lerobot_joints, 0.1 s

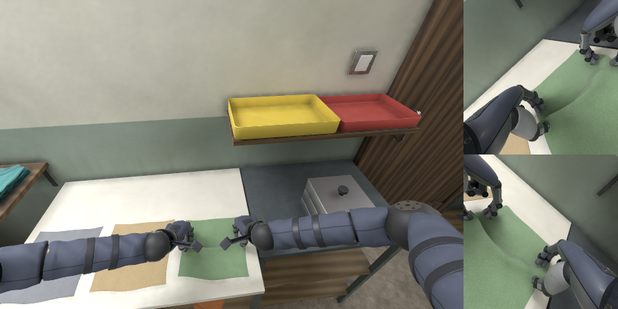R joints 66 25 -112 93 19 -48 91, 507 -31 15, -1 7 -100, 96 28 1, 23, tips 15 28 124, 23 65 125, 6 67 125, -10 40 66, -21 39 59. L joints 52 45 -97 102 12 -51 86, 490 157 15, 1 -7 -100, -100 10 -1, 22, tips 15 -29 124, 24 -66 125, 6 -67 125, -10 -40 66, -21 -39 59. Torso joints 799. Base. Head 0 40. Camera 134 0 721, 77 0 -64, 0 -100 0
{"right_j1.pos": 65.5, "right_j2.pos": 24.8, "right_j3.pos": -112.1, "right_j4.pos": 92.6, "right_j5.pos": 18.6, "right_j6.pos": -48.3, "right_j7.pos": 91.0, "right_grip.pos": 24, "right_thumb_x.pos": 15.0, "right_thumb_y.pos": 27.9, "right_thumb_z.pos": 123.9, "right_index_x.pos": 23.5, "right_index_y.pos": 65.2, "right_index_z.pos": 124.9, "right_middle_x.pos": 6.1, "right_middle_y.pos": 66.7, "right_middle_z.pos": 124.6, "right_ring_x.pos": -9.7, "right_ring_y.pos": 40.2, "right_ring_z.pos": 65.5, "right_little_x.pos": -21.2, "right_little_y.pos": 39.3, "right_little_z.pos": 59.1, "left_j1.pos": 52.4, "left_j2.pos": 45.0, "left_j3.pos": -96.8, "left_j4.pos": 102.4, "left_j5.pos": 12.4, "left_j6.pos": -50.6, "left_j7.pos": 85.8, "left_grip.pos": 23, "left_thumb_x.pos": 14.9, "left_thumb_y.pos": -29.2, "left_thumb_z.pos": 124.0, "left_index_x.pos": 23.6, "left_index_y.pos": -65.6, "left_index_z.pos": 125.0, "left_middle_x.pos": 6.0, "left_middle_y.pos": -66.9, "left_middle_z.pos": 124.9, "left_ring_x.pos": -9.6, "left_ring_y.pos": -40.0, "left_ring_z.pos": 65.6, "left_little_x.pos": -21.5, "left_little_y.pos": -38.8, "left_little_z.pos": 59.3, "t1.pos": 799.3, "forward.pos": 0.0, "left.pos": 0.0, "turn_left.pos": 0.0, "pan.pos": 0.0, "tilt.pos": 39.9}

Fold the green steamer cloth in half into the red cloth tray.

{"right_j1.pos": 65.3, "right_j2.pos": 24.7, "right_j3.pos": -112.1, "right_j4.pos": 92.3, "right_j5.pos": 18.3, "right_j6.pos": -48.1, "right_j7.pos": 91.1, "right_grip.pos": 0, "right_thumb_x.pos": 17.0, "right_thumb_y.pos": 49.9, "right_thumb_z.pos": 116.8, "right_index_x.pos": 22.5, "right_index_y.pos": 55.6, "right_index_z.pos": 121.9, "right_middle_x.pos": 6.1, "right_middle_y.pos": 57.1, "right_middle_z.pos": 121.0, "right_ring_x.pos": -9.7, "right_ring_y.pos": 39.8, "right_ring_z.pos": 63.0, "right_little_x.pos": -21.2, "right_little_y.pos": 39.3, "right_little_z.pos": 57.1, "left_j1.pos": 52.3, "left_j2.pos": 44.9, "left_j3.pos": -96.8, "left_j4.pos": 102.2, "left_j5.pos": 12.2, "left_j6.pos": -50.5, "left_j7.pos": 85.9, "left_grip.pos": 3, "left_thumb_x.pos": 16.0, "left_thumb_y.pos": -44.0, "left_thumb_z.pos": 120.0, "left_index_x.pos": 22.5, "left_index_y.pos": -59.0, "left_index_z.pos": 123.1, "left_middle_x.pos": 6.0, "left_middle_y.pos": -59.7, "left_middle_z.pos": 122.5, "left_ring_x.pos": -9.6, "left_ring_y.pos": -40.0, "left_ring_z.pos": 62.5, "left_little_x.pos": -20.9, "left_little_y.pos": -39.2, "left_little_z.pos": 56.6, "t1.pos": 799.1, "forward.pos": 0.0, "left.pos": 0.0, "turn_left.pos": 0.0, "pan.pos": 0.1, "tilt.pos": 39.9}
